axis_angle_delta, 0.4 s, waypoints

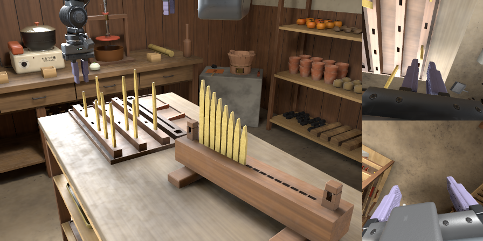R 397 -431 1193, 0 0 -100, 0 -100 0, 94. L 400 507 1056, 0 0 -100, 67 74 0, 20. Base. Camera -267 1495 1376, 27 -88 -39, -96 -29 -1

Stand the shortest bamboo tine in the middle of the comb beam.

right position: 0.0 0.0 0.0
left position: -0.3 0.0 -3.9; rotation: 0.67 0.21 0.71 0.7
base: 0.0 0.0 0.0
